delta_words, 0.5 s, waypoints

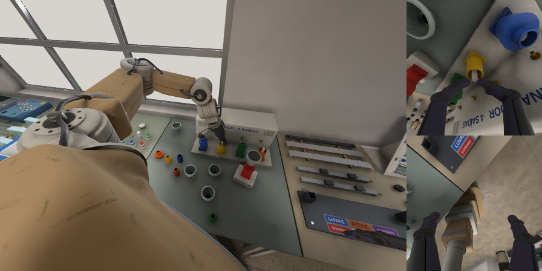R 368 376 -12, -9 100 -5, 45 0 -89, 126, tips 0 -74 146, 0 74 147. L 96 505 454, 34 93 17, -44 0 90, 15, tips 0 16 146, 0 -15 146. Base. Head 48 45. Camera 612, 0 72 70, 100 0 0

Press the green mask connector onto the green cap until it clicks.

R right 0t500500500i500500500 L left 15 up 17 near 73 tipaway 1 cw 24 tipright 2 open 22t500511500i500489501
